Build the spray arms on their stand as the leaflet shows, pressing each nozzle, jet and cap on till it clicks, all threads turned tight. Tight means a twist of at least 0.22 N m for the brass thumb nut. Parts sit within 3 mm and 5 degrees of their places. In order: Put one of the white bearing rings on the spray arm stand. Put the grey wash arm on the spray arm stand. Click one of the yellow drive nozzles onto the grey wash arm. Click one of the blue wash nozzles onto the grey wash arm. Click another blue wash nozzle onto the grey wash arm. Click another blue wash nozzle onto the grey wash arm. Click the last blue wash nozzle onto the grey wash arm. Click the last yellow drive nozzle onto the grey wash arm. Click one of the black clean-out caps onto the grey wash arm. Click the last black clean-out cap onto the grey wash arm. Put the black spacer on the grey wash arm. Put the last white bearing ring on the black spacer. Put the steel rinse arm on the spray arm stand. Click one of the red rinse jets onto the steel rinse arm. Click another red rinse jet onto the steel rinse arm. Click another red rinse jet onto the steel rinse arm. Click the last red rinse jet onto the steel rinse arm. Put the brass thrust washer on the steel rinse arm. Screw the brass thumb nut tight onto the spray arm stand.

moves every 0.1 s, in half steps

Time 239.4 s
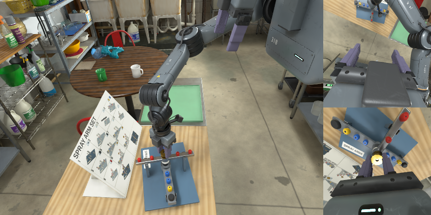C539 R491672389500600500569501428031e523579449 L543558396483598511487487598094e579483315

R501502502500604500500e500502497
R503502500500604500500
R503502500502604499500
R503502500500598500500
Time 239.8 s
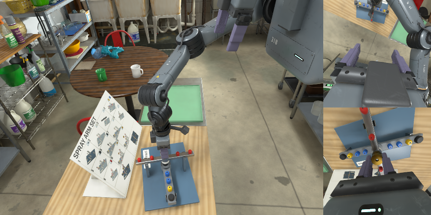C539 R491672389500600501497501400031e524581449 L543558396483598511487487598094e579483315

R503502500500560500500
R503502500500520497500
hold
R503502500500500500500
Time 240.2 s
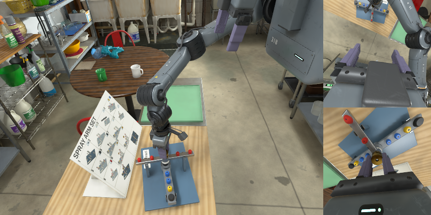C539 R491672388501600501471501404031e525582449 L543558396483598511487487598094e579483315

hold
hold
R503502500500500500510
hold
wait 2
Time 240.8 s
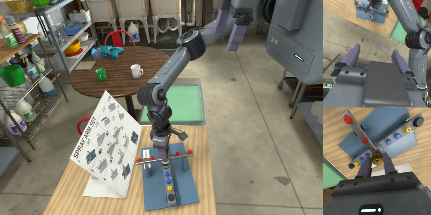C539 R492672389501600501471501404040e525582449 L543558396483598511487487598094e579483315

hold
hold
R497500500500492500500
R498500501500456500500
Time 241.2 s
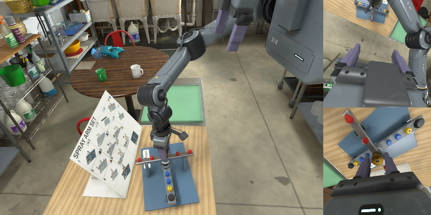C539 R491672389500600501477501403041e525582449 L543558396483598511487487598094e579483315

R500500500500418500500e492476499
R500500500500400500500
R499498498500398500500
R500500500500398500500
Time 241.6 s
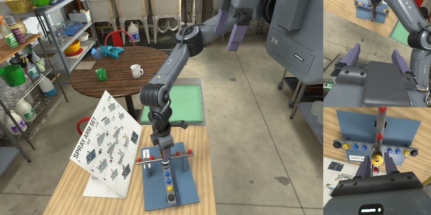C539 R491672389500600501549501413041e523578448 L543558396483598511487487598094e579483315

R500500500500396500500
R500500500500396500500
R500500500500396500500
R499500498500398500500e495472494
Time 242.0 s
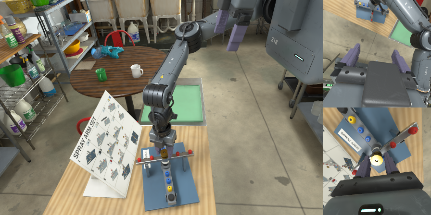C539 R492672389500600500596501473041e522574448 L543558396483598511487487598094e579483315

R500500500500398500500
R500500500500396500500
R498500501500398500500
R499500498500398500500
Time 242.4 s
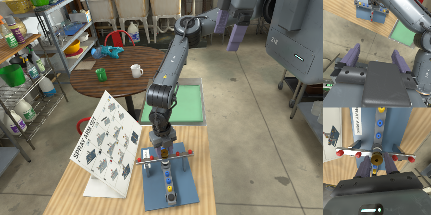C539 R491672389499600500587501549041e521568446 L543558396483598511487487598094e579483315

R499500498500398500500e500470490
R500500500500396500500
R500500500500396500500
R500500500499398498500e500490497
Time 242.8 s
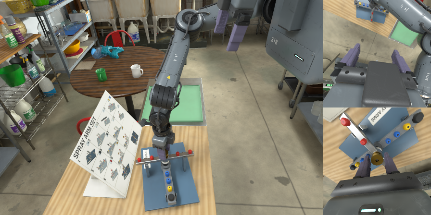C539 R491672388500600500527500596041e521562444 L543558396483598511487487598094e579483315

R500498500499398498500e500500503
R501500502500396500500e501502504
R500500500498396501500e498500501
R500502500500396500500e502502499
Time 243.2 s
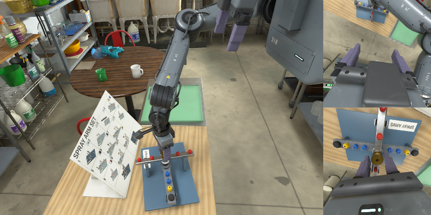C539 R491672389501600499451501587041e521562444 L543558396483598511487487598094e579483315

R498500501500398500500e502500499
R502500499500398500500e502500499
R500500500500396500500e503500500
R500500500500396500500e502502499
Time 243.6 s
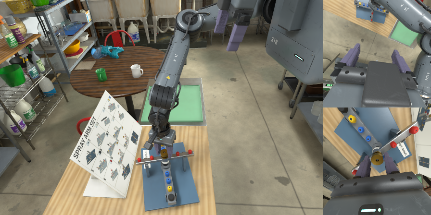C539 R491672389501600500404501527041e521562443 L543558396483598511487487598094e579483315

R500500500500398500500e502500499
R499500498499398498500e503502500
R500500500499396498500e501502502
R498500501500396500500
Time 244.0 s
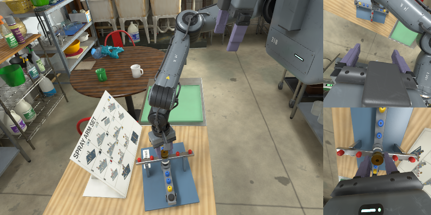C539 R491672389501600500413501451041e522563443 L543558396483598511487487598094e579483315

R498500501498396501500
R500500500500396500500
R500500500500404500500
R502500499500440500500
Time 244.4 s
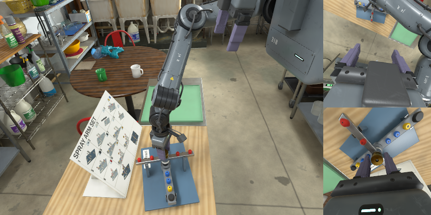C539 R491672389501600501467501405041e522557439 L543558396483598511487487598094e579483315

hold
hold
R498500501500500500485
hold
R500500500
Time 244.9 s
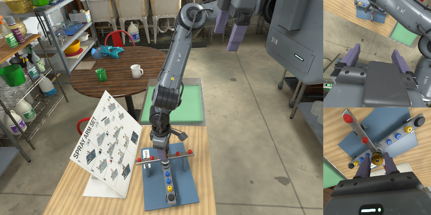C539 R491672389501600501471501404041e522556439 L543558396483598511487487598094e579483315

hold
hold
hold
R500500500500502500493
R500500500500502500504
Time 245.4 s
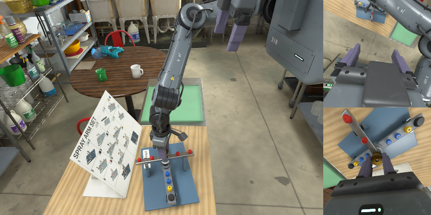C539 R491672389501600501471501404031e522556439 L543558396483598511487487598094e579483315

R500500500500500500500
hold
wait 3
R500500500500544500500
R500500500500590500500
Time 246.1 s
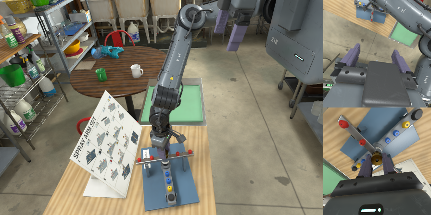C539 R491672389501600501449501414031e522557440 L543558396483598511487487598094e579483315

R500500500500608500500
R500500500500608500500
R500500500500608500500
R500500500500606500500
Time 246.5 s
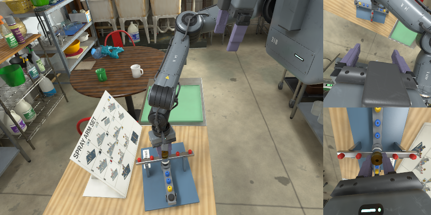C539 R491672389501600500405501468031e521564444 L543558396483598511487487598094e579483315

R500500500500606500500
R500500500500608500500
R500500500500608500500
R500500500500606500500
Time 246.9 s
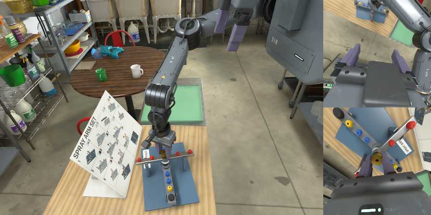C539 R491672389500600499417501556031e522570447 L543558396483598511487487598094e579483315

R500500500499608498500
R500500500499608498500
R500500500502606499500
R500500500502606499500
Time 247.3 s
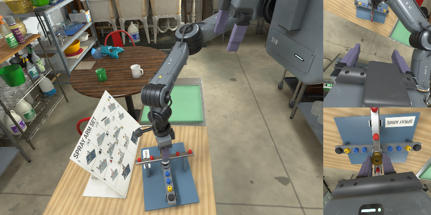C539 R491672389500600500484500599031e523576449 L543558396483598511487487598094e579483315

R500500500500608500500
R500500500500608500500
R500500500500608500500
R500500500500608500500e503510500
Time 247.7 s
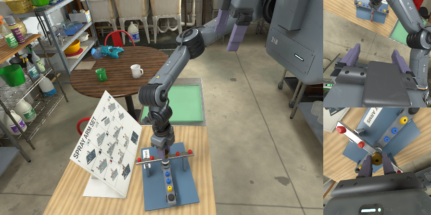C539 R491672389500600500561501579031e524581449 L543558396483598511487487598094e579483315

R500500500500608500500
R500502500500606500500e500502497
R498502501500606500500e499494496
R498502501500608500500
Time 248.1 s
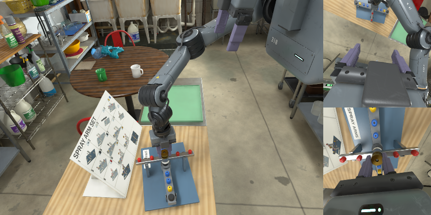C539 R491672389499600500599501511031e524581449 L543558396483598511487487598094e579483315

R500502500500610500500e500500497
R500502500500608500500e498494497
R500502500500606500500
R500502500500608500500e501500494
